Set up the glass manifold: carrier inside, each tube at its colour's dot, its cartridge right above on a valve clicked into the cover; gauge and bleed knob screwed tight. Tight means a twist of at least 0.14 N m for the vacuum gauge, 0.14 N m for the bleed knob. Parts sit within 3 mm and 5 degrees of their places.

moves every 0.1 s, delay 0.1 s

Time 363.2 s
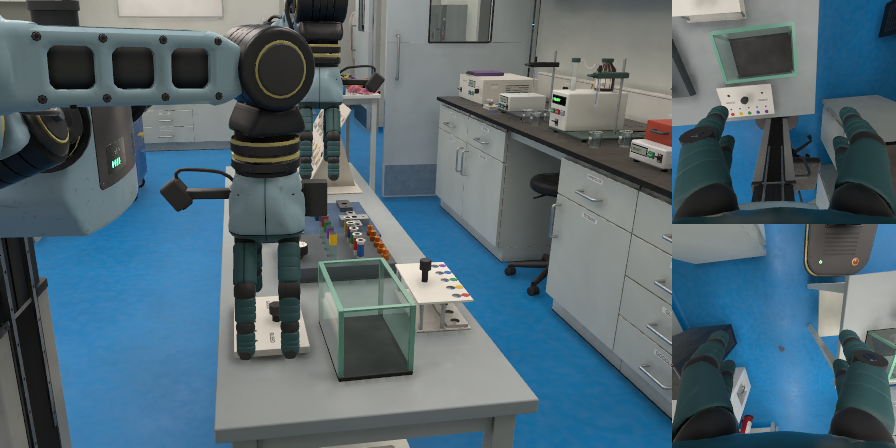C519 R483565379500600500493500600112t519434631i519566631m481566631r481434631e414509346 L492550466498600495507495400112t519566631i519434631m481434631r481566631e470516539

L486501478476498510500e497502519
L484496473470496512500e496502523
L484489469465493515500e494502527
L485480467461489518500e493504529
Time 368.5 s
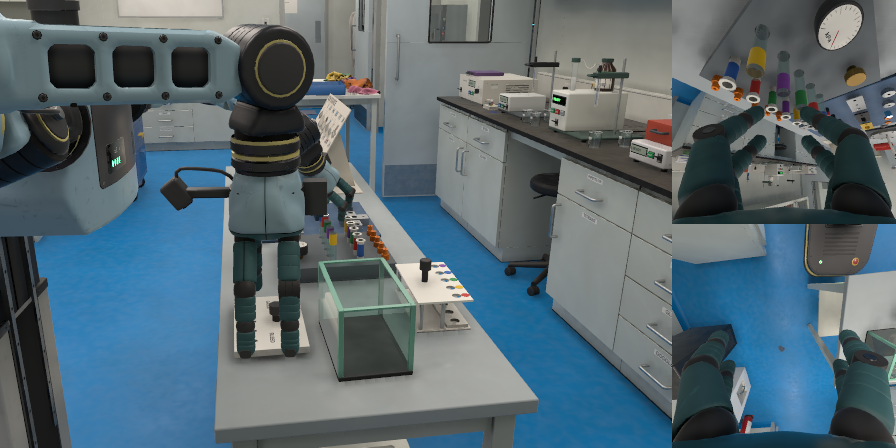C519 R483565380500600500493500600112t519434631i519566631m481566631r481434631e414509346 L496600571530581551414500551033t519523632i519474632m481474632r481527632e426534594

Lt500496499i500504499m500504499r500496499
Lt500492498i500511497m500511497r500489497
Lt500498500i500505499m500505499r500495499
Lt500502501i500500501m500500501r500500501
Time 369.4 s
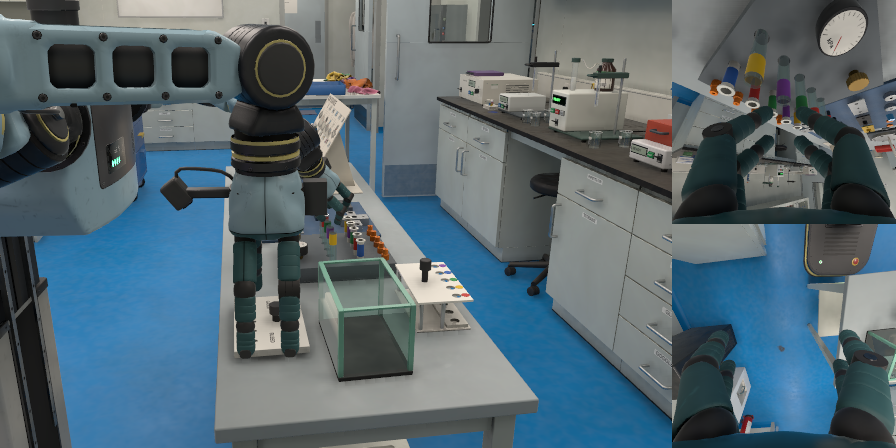C519 R483565380500600500493500600112t519434631i519566631m481566631r481434631e414509346 L496602571531581550414500552023t519520631i519481631m481481631r481520631e427535594

L500512500
L499512500
L499509500
L498506500
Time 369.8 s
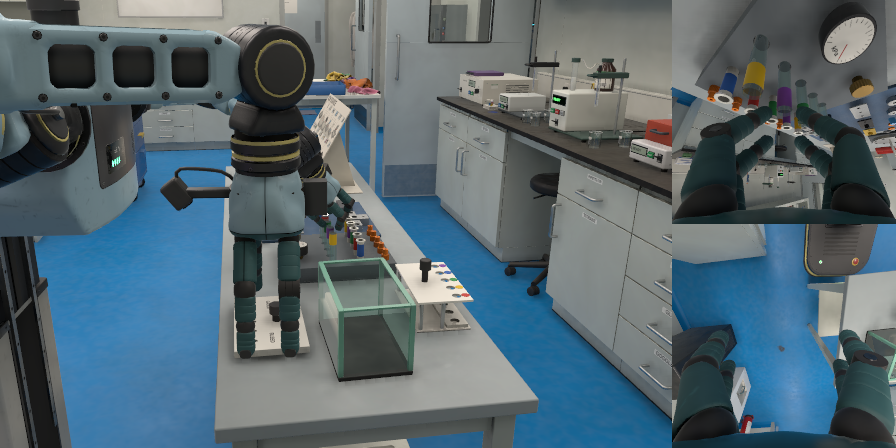C519 R483565380500600500493500600112t519434631i519566631m481566631r481434631e414509346 L497606571530581551414500551024t519520631i519480631m481480631r481520631e428536593

hold
hold
hold
Lt500495500i500505500m500505500r500496500
hold
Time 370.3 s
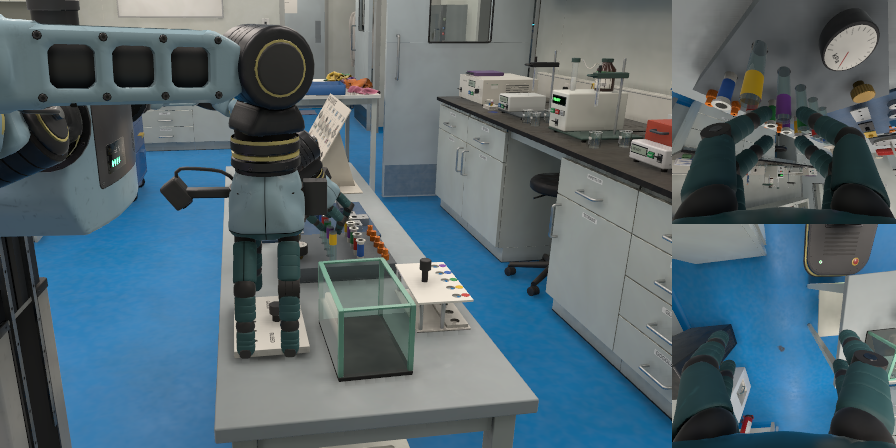C519 R483565380500600500493500600112t519434631i519566631m481566631r481434631e414509346 L497607571530581550414500552024t519520631i519480631m481480631r481520631e428536593

Lt500495500r500496500
Lt500496500i500505500m500505500r500496500
Lr500496500
Lt500498499i500504499m500503499r500497499
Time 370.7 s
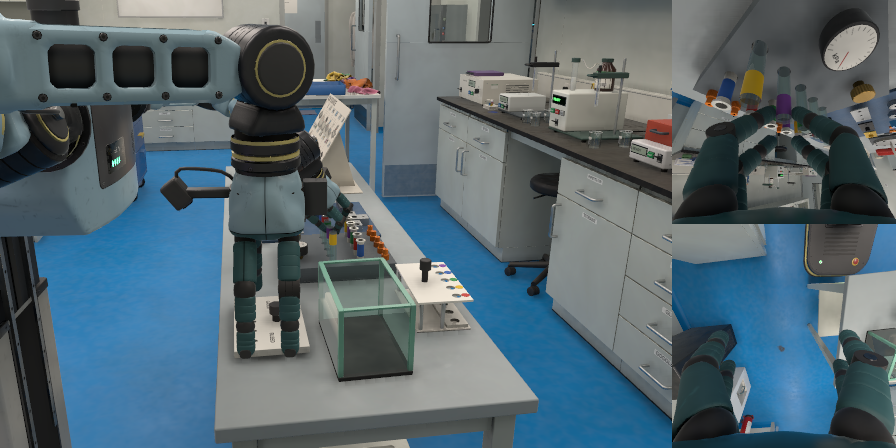C519 R483565380500600500493500600112t519434631i519566631m481566631r481434631e414509346 L497607571531581550414500552014t519515631i519484631m481485631r481516631e428536593

Lt500495497i500508496m500506497r500494497
hold
L499498500t500494498i500509497m500506498r500494498
L499492500
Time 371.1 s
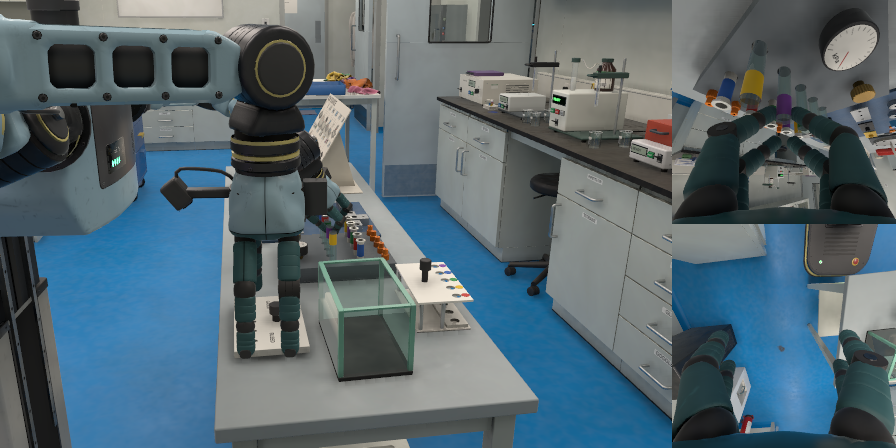C519 R483565380500600500493500600112t519434631i519566631m481566631r481434631e414509346 L497607571531581550414500552011t519513630i519486631m481491629r481510629e428536593

L499483500m500502500r500498500
L499470501
L501458500e496485503
L508450495500501500500e502484500
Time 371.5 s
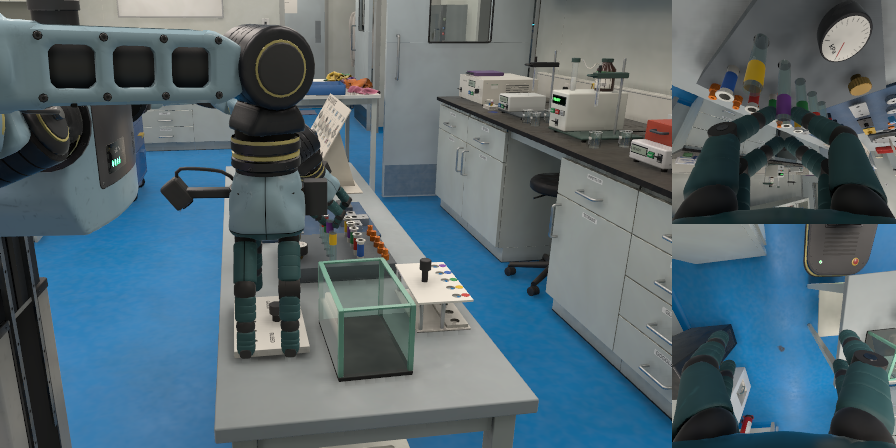C519 R483565380500600500493500600112t519434631i519566631m481566631r481434631e414509346 L497603571531581550414500552011t519513630i519486631m481493629r481508628e427535594

L518449489500502500500
L534457479500504501500
L547470472500505501500
L556484466500506500500
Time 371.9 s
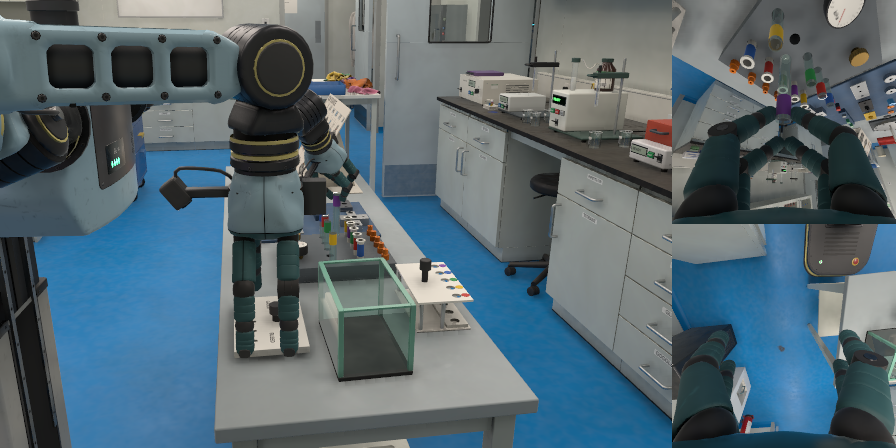C519 R483565380500600500493500600112t519434631i519566631m481566631r481434631e414509346 L502587568532581549416500554011t519513630i519486631m481493629r481508629e430530593

L559495463500506499500
L560502462500507499500
L560506462500507499500e547501456
L560508463500507499500
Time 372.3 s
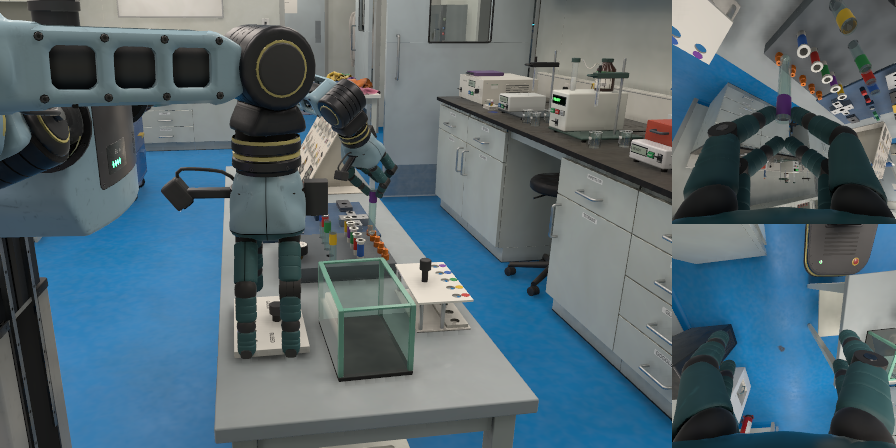C519 R483565380500600500493500600112t519434631i519566631m481566631r481434631e414509346 L522584557534581547419499559011t519513630i519486631m481493629r481508629e447529582

L557510464500507499500
L549511469500506499500
L539511475500505498500
L527511483
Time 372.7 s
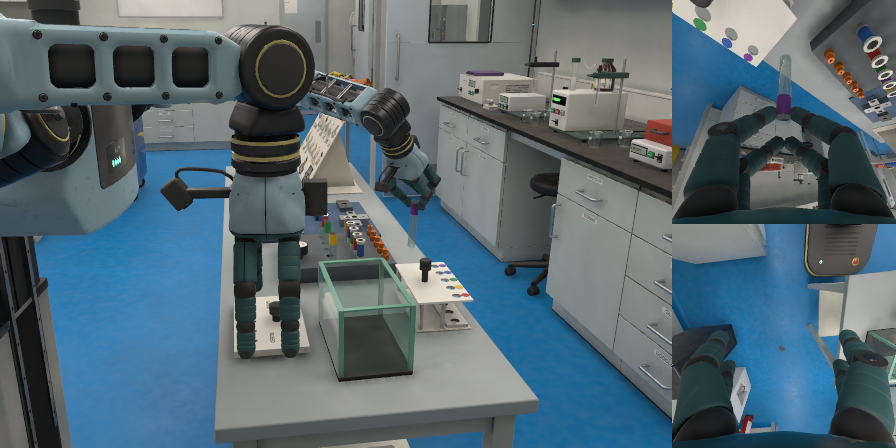C519 R483565380500600500493500600112t519434631i519566631m481566631r481434631e414509346 L542587546536582545423499564011t519513630i519486631m481493629r481508629e461531567

L518511489
L510509495
L504508498
L501505500
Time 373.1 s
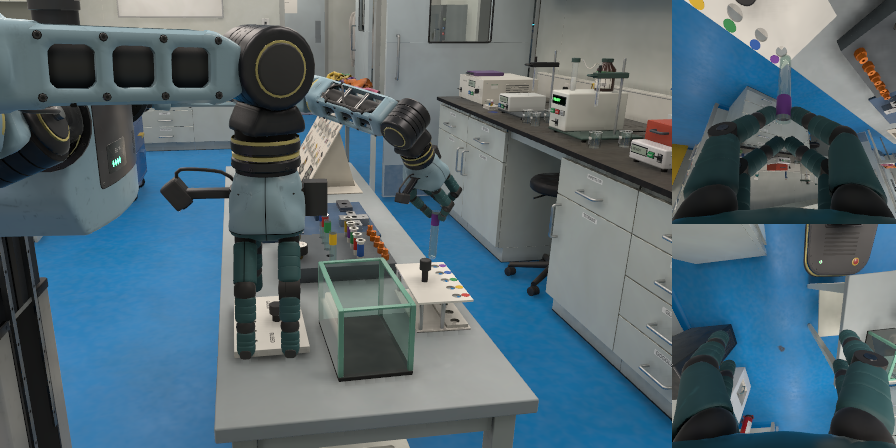C519 R483565380500600500493500600112t519434631i519566631m481566631r481434631e414509346 L550590541538581544425499566011t519513630i519486631m481493629r481508629e465533559

hold
hold
hold
hold
hold
